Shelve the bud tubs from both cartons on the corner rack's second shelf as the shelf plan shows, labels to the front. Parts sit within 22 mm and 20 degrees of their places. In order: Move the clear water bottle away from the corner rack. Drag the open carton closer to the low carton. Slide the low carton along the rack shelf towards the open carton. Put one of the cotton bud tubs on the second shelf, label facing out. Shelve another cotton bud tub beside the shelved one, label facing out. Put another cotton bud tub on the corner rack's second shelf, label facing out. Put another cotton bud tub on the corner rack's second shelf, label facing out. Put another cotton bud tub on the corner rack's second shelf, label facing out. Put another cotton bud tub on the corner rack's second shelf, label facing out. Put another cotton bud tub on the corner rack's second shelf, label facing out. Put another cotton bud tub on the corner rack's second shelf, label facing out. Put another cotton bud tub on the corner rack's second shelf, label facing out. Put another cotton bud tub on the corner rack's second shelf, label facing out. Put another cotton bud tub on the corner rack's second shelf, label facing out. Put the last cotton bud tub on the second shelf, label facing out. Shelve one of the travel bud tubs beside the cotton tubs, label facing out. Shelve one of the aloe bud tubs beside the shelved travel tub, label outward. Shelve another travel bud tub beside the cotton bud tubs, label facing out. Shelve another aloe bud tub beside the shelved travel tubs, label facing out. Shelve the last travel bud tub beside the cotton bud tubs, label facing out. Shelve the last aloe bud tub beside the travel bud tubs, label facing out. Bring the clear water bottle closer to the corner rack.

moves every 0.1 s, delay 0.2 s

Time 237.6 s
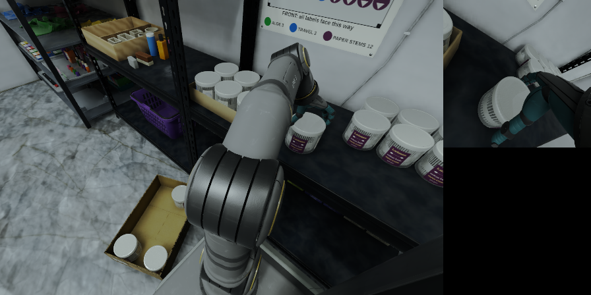C547 R562595360500600500597500524081t513478597i518598599m504600600e507549278 E452547

Rt500504502i500500499m500494503
Rt500504502i500502499m500495503
Rt500504502i500502499m500495502
Rt500504502m500495501
Rt500504502m500495500
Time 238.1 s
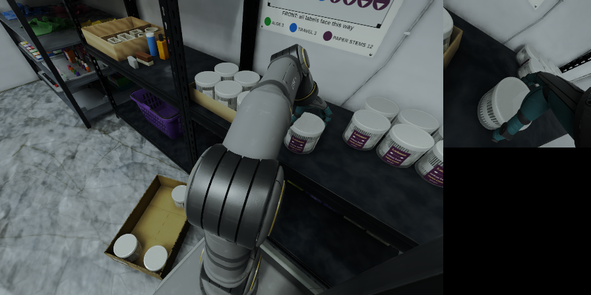C547 R562596360500600500597500524081t513483599i518595601m504591605e507549278 E452547

Ri500498501m500501500
Rt500506502i500495502m500498500
Rt500512503i499491503m500495501
Rt500515503i499489503m500492501
hold
Rt500512503i500491503m500491501
hold
